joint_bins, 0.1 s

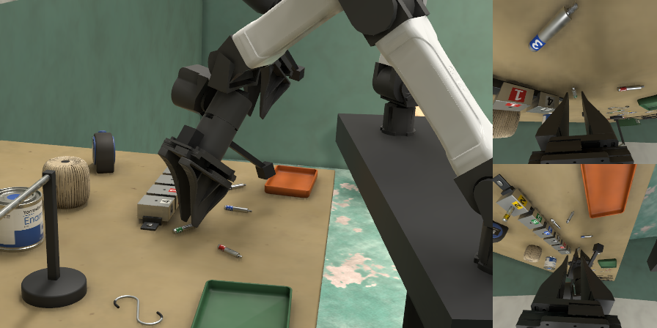R joints 27 -5 123 27 73 -22, 356 -111 141, 36 51 -78, -82 58 0, 24. L joints 37 41 87 43 126 75, 458 81 19, 45 39 -80, -65 76 0, 23. Camera 418 1121 461, -4 -95 -32, -100 2 4

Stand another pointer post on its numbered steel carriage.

128 128 128 128 128 128 81 128 128 129 126 128 128 79
